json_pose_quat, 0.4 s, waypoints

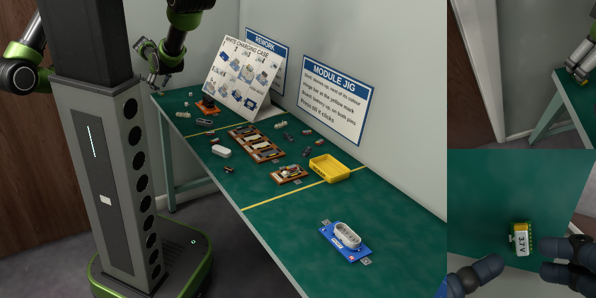R 500 239 837, 0 0 -100, -96 27 0, 26, tips 0 -22 129, 12 21 131, -12 21 131. L 305 270 948, 67 47 -58, 58 -82 0, 126, tips 0 75 145, 12 -74 147, -12 -74 147. Base. Camera -815 -770 1551, 75 37 -55, 45 -89 1
{"right": {"position": [0.500, 0.239, 0.837], "rotation": [0.001, 0.604, -0.797, 0.000], "gripper": 0.026, "thumb": [0.000, -0.022, 0.129], "index": [0.012, 0.021, 0.131], "middle": [-0.012, 0.021, 0.131]}, "left": {"position": [0.305, 0.270, 0.948], "rotation": [0.138, -0.846, -0.269, -0.440], "gripper": 0.126, "thumb": [0.000, 0.075, 0.145], "index": [0.012, -0.074, 0.147], "middle": [-0.012, -0.074, 0.147]}, "base": [0.000, 0.000, 0.000]}

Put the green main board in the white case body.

{"right": {"position": [0.498, 0.237, 0.810], "rotation": [-0.003, 0.597, -0.802, -0.002], "gripper": 0.027, "thumb": [0.000, -0.023, 0.129], "index": [0.012, 0.021, 0.130]}}
